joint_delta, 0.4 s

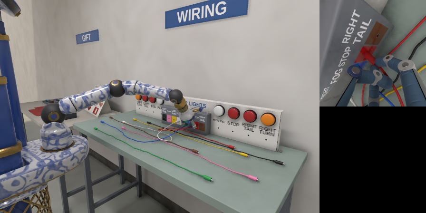R joints 24 68 -57 54 90 63 107, 647 -463 59, 63 -8 -77, -77 9 -64, 17, tips 0 26 110, 9 8 143, -8 8 143. Torso joints 500. Base. Camera -344 -999 426, 76 61 -22, 62 -78 -1

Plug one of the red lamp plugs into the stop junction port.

R487495490537524504468495t500500500i481491489m517490489 B500500500
